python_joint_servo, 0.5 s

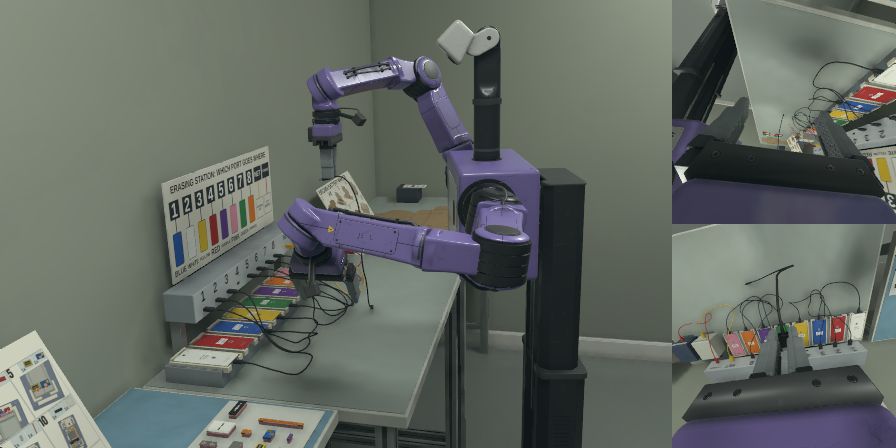R joints 159 14 49 92 7 -102 91, 425 -53 415, 1 0 -100, 20 98 0, 15. L joints 102 90 85 110 -17 -111 -43, 398 330 240, -12 -56 -82, 98 -21 0, 94. Torso joints 830. Base. Camera 261 1574 691, 9 -97 -24, -100 -8 -5
right.servo_j([2.777, 0.242, 0.858, 1.599, 0.118, -1.786, 1.596])
right.gripper.move(0.015)
left.servo_j([1.779, 1.562, 1.490, 1.918, -0.293, -1.932, -0.757])
left.gripper.move(0.094)
torso.move(0.830)
base.move(0.000, 0.000, 0.000)

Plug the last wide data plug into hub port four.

right.servo_j([2.758, 0.242, 0.909, 1.547, 0.142, -1.865, 1.668])
right.gripper.move(0.000)
left.servo_j([1.779, 1.562, 1.490, 1.918, -0.292, -1.934, -0.756])
